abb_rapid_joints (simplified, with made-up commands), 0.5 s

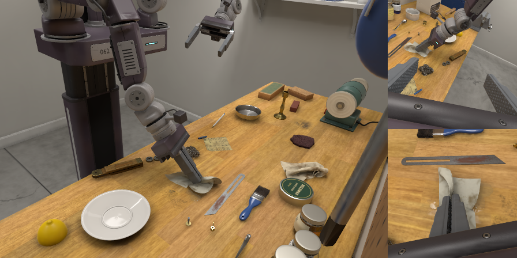R joints 6 74 88 135 23 22, 606 -168 918, 58 22 -79, 35 -94 0, 2. L joints 32 35 124 64 72 26, 382 124 1180, 21 -87 -44, -96 -27 8, 110. Torso joints 835. Camera 949 -641 1395, -53 69 -49, 77 63 6
T_ROB_R: MoveAbsJ [5.5,73.6,87.6,134.8,22.6,21.8], v10, fine, tool0;
T_ROB_R: g_MoveTo 2.5;
T_ROB_L: MoveAbsJ [31.8,34.9,124.1,63.9,72.1,26.2], v10, fine, tool0;
T_ROB_L: g_MoveTo 110.0;
Set_torso [835.2];

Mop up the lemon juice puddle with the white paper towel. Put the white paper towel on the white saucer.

T_ROB_R: MoveAbsJ [5.4,73.9,87.2,134.9,22.5,21.9], v10, fine, tool0;
T_ROB_R: g_MoveTo 5.5;
T_ROB_L: MoveAbsJ [31.8,34.9,124.1,63.9,72.1,26.3], v10, fine, tool0;
